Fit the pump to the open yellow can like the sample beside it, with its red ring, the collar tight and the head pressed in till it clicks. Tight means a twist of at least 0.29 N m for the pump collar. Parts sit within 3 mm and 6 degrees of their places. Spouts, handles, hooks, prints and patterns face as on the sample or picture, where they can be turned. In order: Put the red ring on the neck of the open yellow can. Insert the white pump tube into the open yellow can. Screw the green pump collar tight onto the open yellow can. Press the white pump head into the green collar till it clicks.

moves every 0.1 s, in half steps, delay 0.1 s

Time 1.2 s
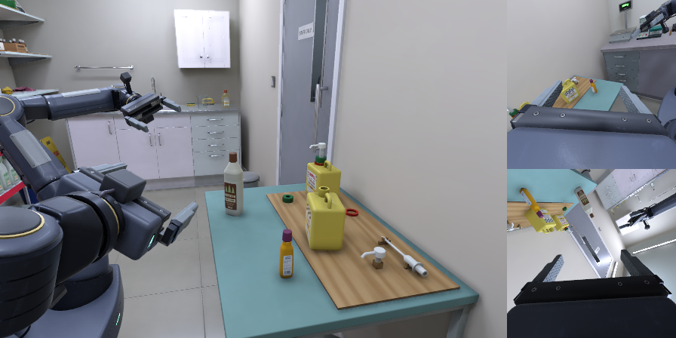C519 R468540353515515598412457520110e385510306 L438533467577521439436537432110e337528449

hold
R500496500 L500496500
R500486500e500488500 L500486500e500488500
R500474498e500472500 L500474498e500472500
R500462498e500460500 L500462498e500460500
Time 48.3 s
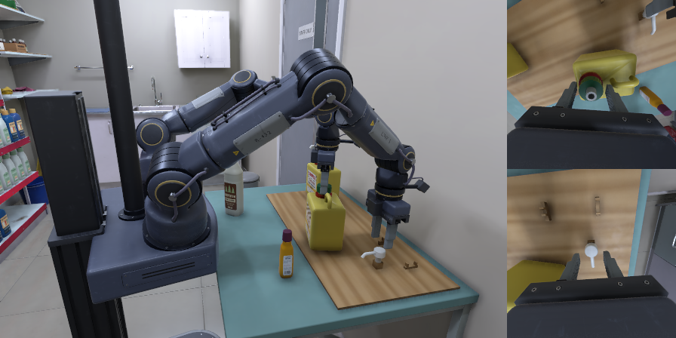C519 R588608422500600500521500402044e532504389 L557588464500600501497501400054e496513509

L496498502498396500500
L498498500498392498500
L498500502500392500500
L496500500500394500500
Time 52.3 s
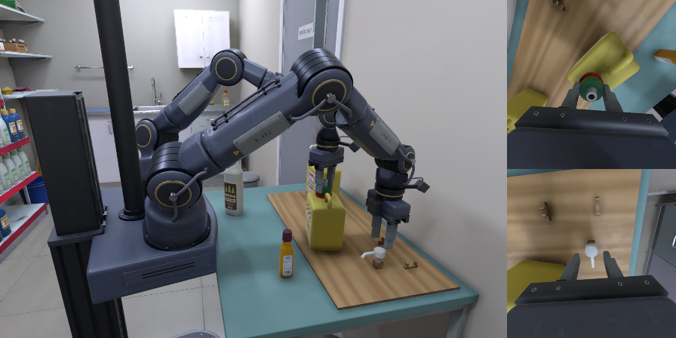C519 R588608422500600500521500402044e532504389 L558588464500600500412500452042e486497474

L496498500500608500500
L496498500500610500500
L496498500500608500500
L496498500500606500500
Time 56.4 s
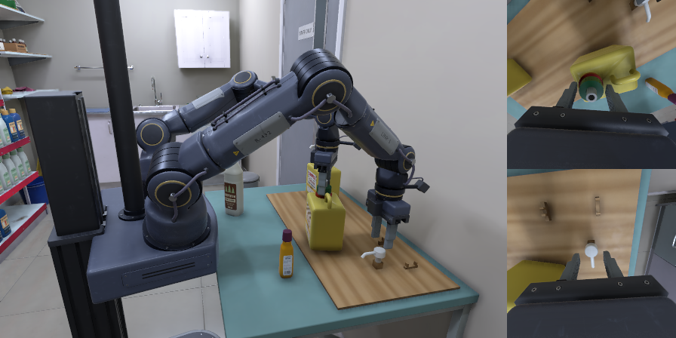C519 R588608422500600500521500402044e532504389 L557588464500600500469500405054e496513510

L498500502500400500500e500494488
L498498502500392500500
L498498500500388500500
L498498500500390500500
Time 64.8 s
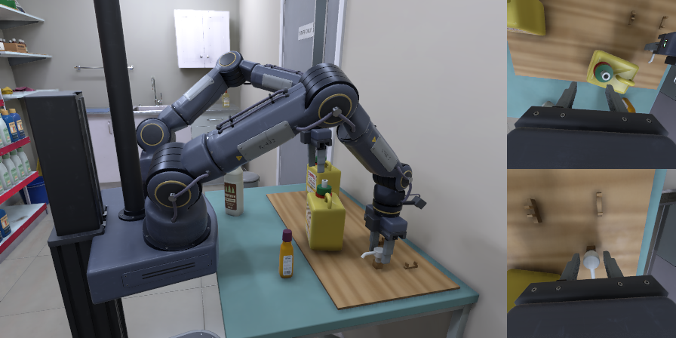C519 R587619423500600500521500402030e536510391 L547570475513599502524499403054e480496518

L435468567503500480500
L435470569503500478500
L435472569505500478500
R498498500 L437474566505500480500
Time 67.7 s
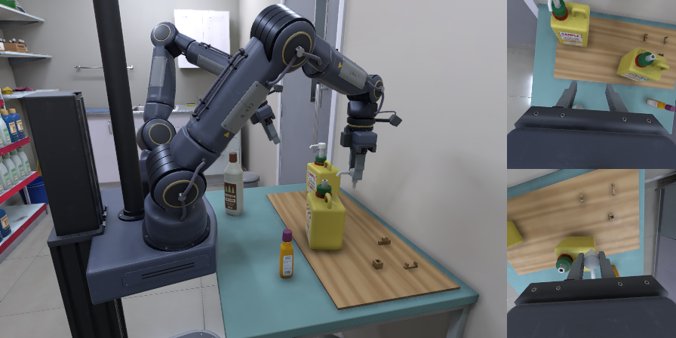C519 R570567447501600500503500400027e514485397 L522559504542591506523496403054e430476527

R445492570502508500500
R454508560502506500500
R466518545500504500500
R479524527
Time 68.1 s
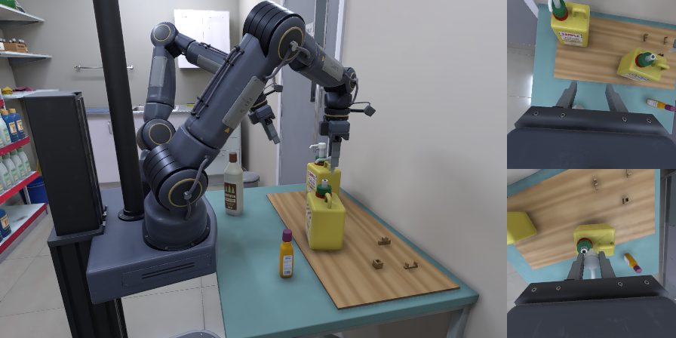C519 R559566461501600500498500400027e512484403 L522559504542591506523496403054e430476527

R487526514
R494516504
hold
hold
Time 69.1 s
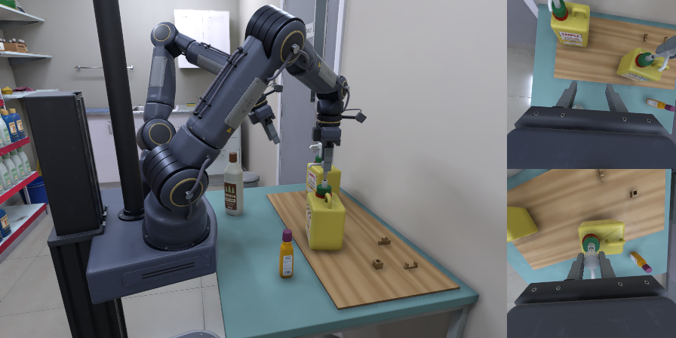C519 R558571464501600500497500400027e513485404 L522559504542591506523496403054e430476527

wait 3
R498502498500500502500
R498506498
R498510500
R498510500
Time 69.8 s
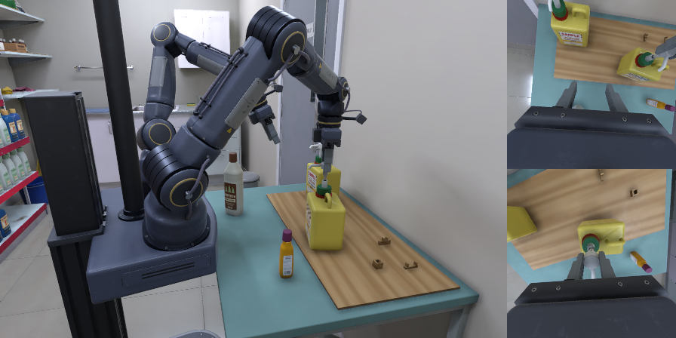C519 R557572464500600500497500400027e514485405 L522559504542591506523496403054e430476527

R498510498
R498510498
R498512498
R498516498
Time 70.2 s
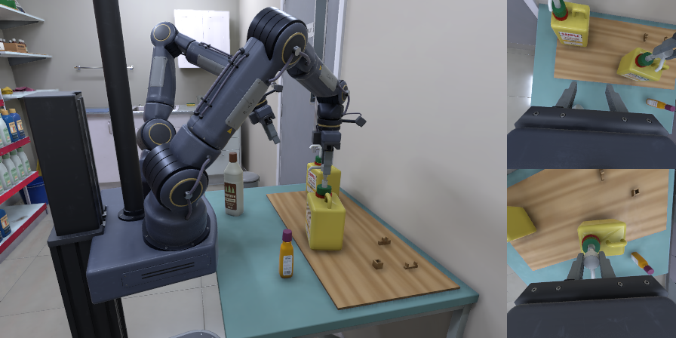C519 R558573464500600500497500400027e514486405 L522559504542591506523496403054e430476527

R498518498
R498522498
R498518498
R498520498
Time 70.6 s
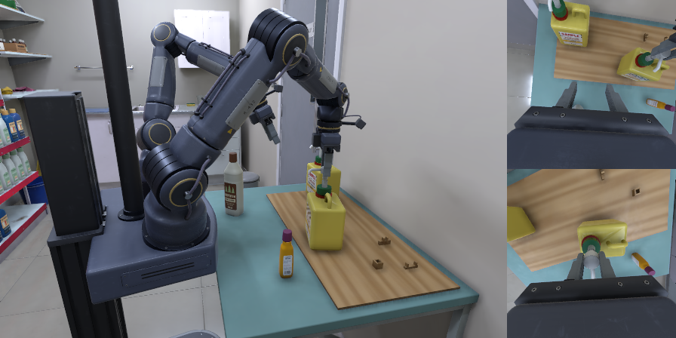C519 R558575464500600500497500400027e515486406 L522559504542591506523496403054e430476527

R498524498
R498528498
R498532498
R498536498
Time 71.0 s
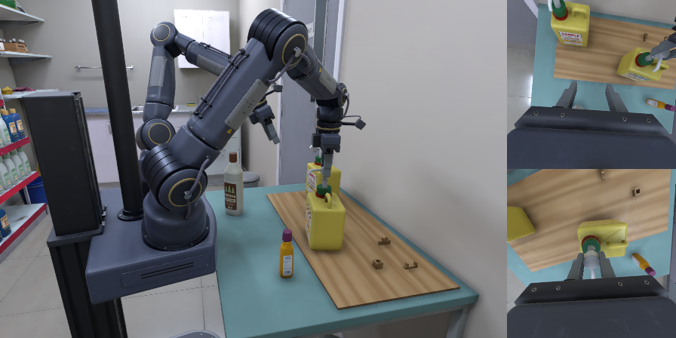C519 R558575464501600500497500400027e515486406 L521559503542591506523496403054e430476527

R498540498
R498542498
R500500500500500500500
R500500498 L502500500
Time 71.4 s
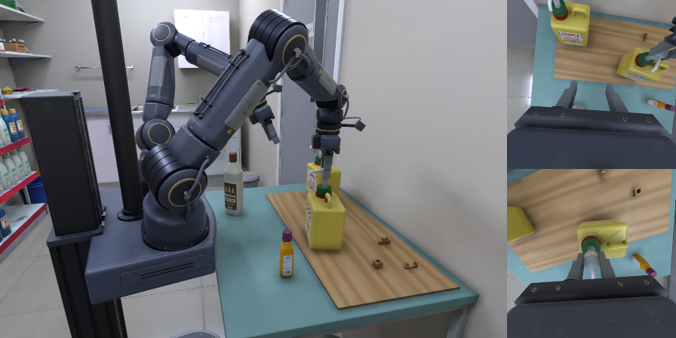C519 R558576464501600500497500400027e515486406 L521559503542591506523496403054e430476527

R498500498500500500500
hold
hold
hold
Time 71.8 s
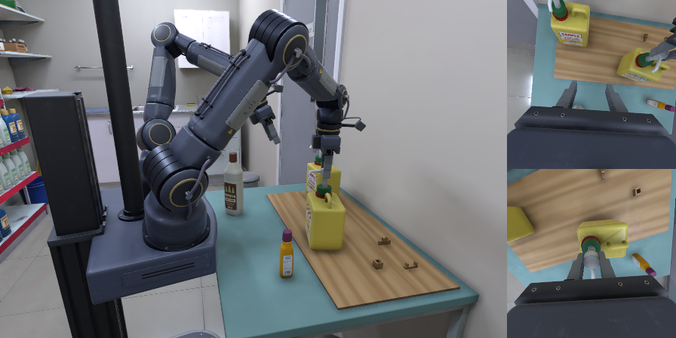C519 R558576464500600500497500400027e515486406 L522559504542591506523496403054e430476527

R498496498
R498494498
hold
R498492498
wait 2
R498496498
R498500498498500502516
hold
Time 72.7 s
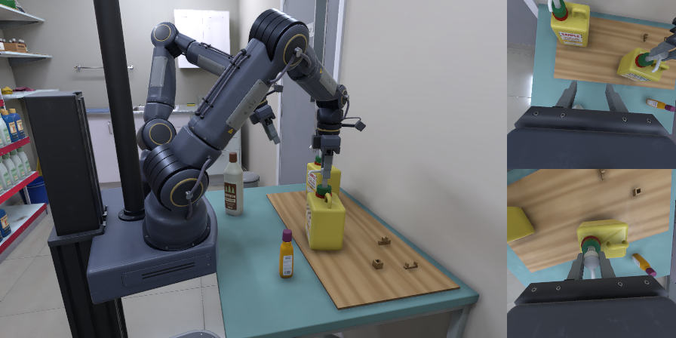C519 R558576464500600500497500400027e515486406 L522559504542591506523496403054e430476527

R498500498500500500500
hold
hold
hold
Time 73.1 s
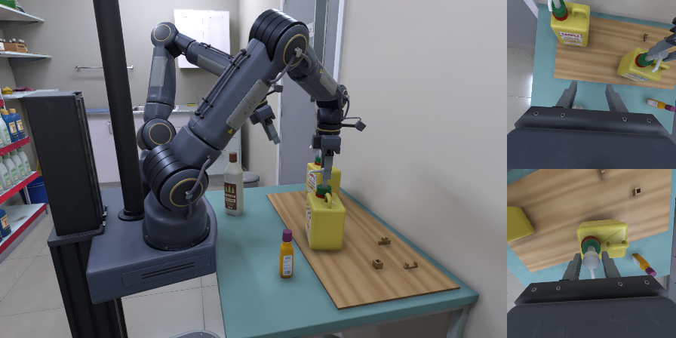C519 R558576464500600500497500400043e515486406 L522559504542591506523496403054e430476527

R498496500
R496480500
R496460498
R494450496
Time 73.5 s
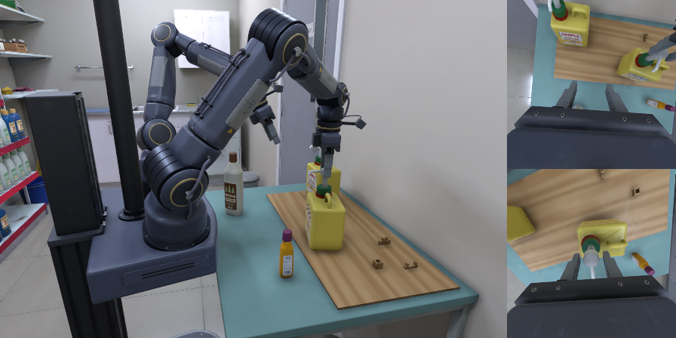C519 R557573464500600500497500400043e514485405 L522559504542591506523496403054e430476527

R490446494502500496500
R481450485506500488500
R469454477513500482500
R457458470517500479500
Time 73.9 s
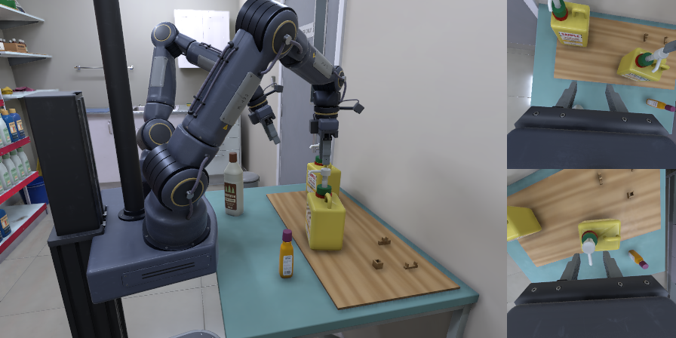C519 R554562461508600505497505400043e505479398 L522559504542591506523496403054e430476527

R453464466517500479500
R455470468515500479500
R459476472513500480500
R467482477511500484500
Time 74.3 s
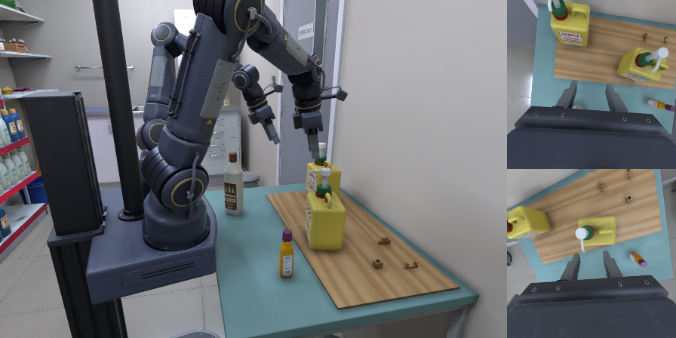C519 R544555455523596516499516401043e490473384 L522559504542591506523496403054e430476527

R475486481508500490500
R484492489504500494500
hold
hold
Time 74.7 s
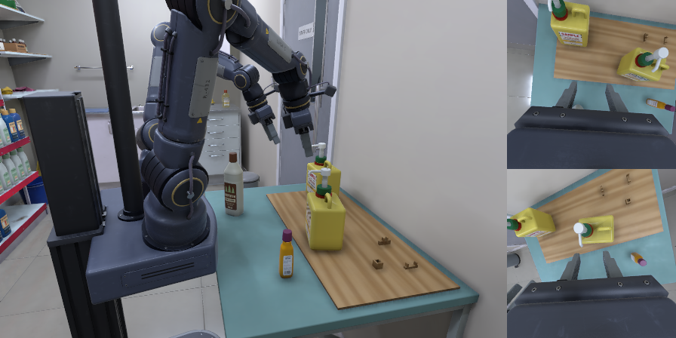C519 R541554452528594519500520402043e484472379 L522559504542591506523496403054e430476527

R498498498
hold
hold
hold
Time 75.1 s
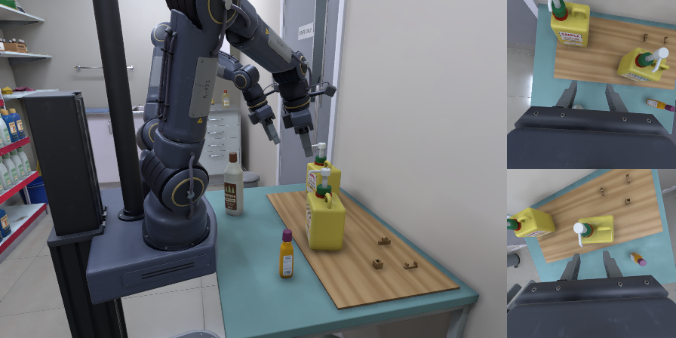C519 R541554452528594519500520402043e484472379 L522559504542591506523496403054e430476527

hold
hold
hold
hold
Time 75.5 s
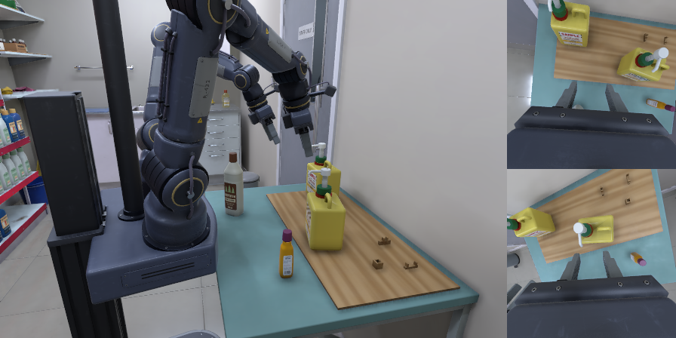C519 R541554452528594519500520402043e484472379 L522559504542591506523496403054e430476527

hold
hold
hold
hold
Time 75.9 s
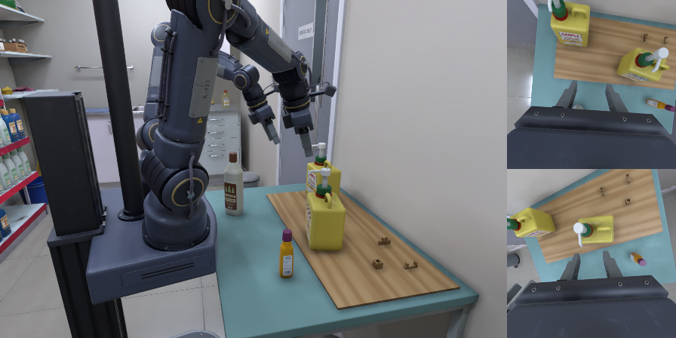C519 R541554452528594519500520402043e484472379 L522559504542591506523496403054e430476527

done
